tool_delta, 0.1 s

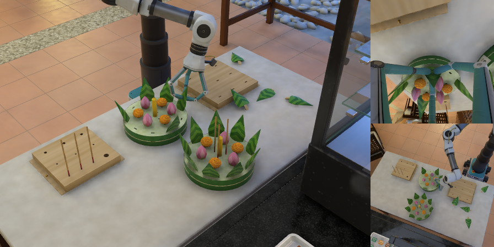R -21 996 1378, -28 94 -19, 2 -19 -98, 11, tips 0 -11 166, 10 5 166, -12 7 167. Base. Camera 1056, -1 62 78, 100 1 0

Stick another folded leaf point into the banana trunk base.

R500500501500500500502t500499500i501500500m499501500 B500500500
